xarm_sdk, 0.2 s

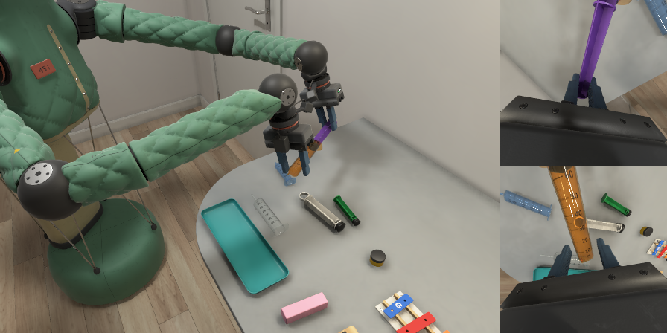R 967 -105 125, 24 -5 -97, 95 -19 24, 48. L 1014 114 125, 33 -8 -94, -92 20 -34, 18. Camera 1125 -788 715, -29 71 -64, 94 34 -5
right.set_servo_cartesian([967.3, -104.8, 125.0, 166.1, 0.2, 78.4])
right.set_gripper_position(372)
left.set_servo_cartesian([1013.9, 113.5, 124.5, -160.0, -0.3, -102.2])
left.set_gripper_position(136)

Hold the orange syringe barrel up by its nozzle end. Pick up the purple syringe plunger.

right.set_servo_cartesian([966.7, -105.6, 125.2, 166.1, 0.1, 78.4])
left.set_servo_cartesian([1013.9, 113.5, 124.9, -160.0, -0.3, -102.2])
left.set_gripper_position(0)
